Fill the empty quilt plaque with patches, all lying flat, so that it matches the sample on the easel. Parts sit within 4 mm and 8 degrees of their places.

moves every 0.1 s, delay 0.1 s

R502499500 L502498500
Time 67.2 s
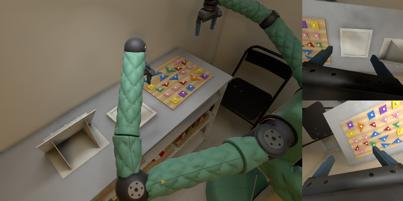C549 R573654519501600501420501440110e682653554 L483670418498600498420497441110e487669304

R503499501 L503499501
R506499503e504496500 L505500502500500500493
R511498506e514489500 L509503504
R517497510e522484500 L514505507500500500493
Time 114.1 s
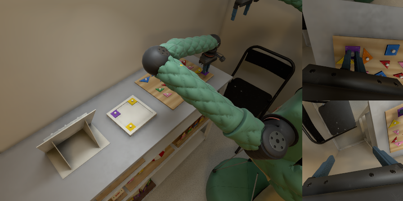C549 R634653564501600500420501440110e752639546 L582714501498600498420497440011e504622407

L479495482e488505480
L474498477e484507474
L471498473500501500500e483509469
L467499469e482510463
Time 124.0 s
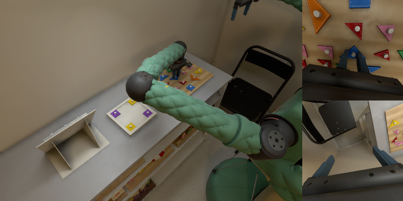C549 R634654564501600500420501440110e753640546 L537725499498600497420496441024e490636386

L500499499500500500496
hold
L500498499500500500496
hold
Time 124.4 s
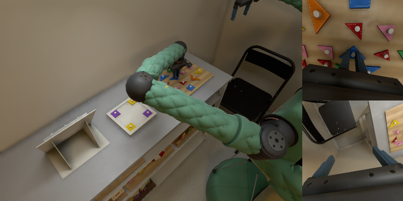C549 R634653564501600500420501440110e753640546 L537725499498600497420497441016e490636386

L499498499500500500497
L500499499
hold
hold
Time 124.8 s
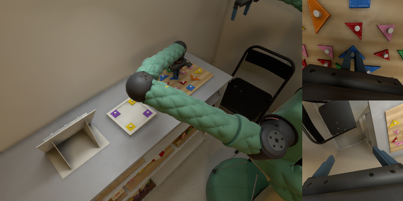C549 R634654564501600500420501440110e753640546 L537725499498600497420496441011e490636386

hold
hold
L499499498
L498499497e501501503
Le501501504
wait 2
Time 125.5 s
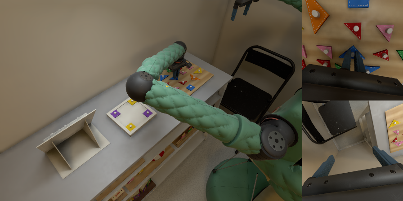C549 R634654564501600500420501440110e753640546 L536725499498600497420496441011e490635386

hold
L500493499
L500486499
L498478498
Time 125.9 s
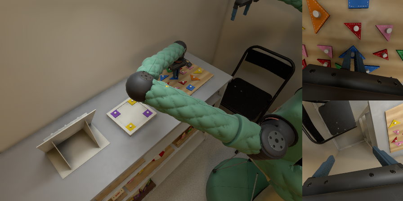C549 R634654564501600500420501440110e753640546 L536724499498600497420497441011e490635385

L496474495
L491476491501500500500e499495491
L487482487e498497486
L480490482e495503481
